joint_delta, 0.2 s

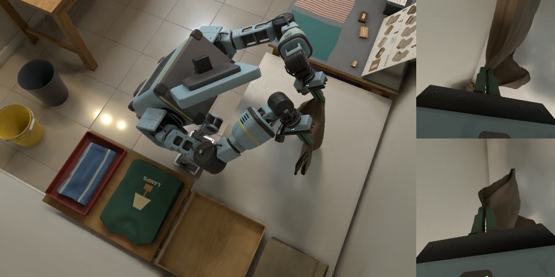R joints 157 17 -82 71 79 -94 -45, 641 -96 427, 68 -4 -73, -73 -15 -67, 5. L joints 151 26 -77 87 -103 93 -23, 621 115 387, 68 -4 -73, -73 -14 -67, 4. Torso joints 297. Base. Camera 556 -629 1543, -21 31 -93, 88 47 -4

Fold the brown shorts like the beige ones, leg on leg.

R501485482466456551460495 L489499492495448455524496
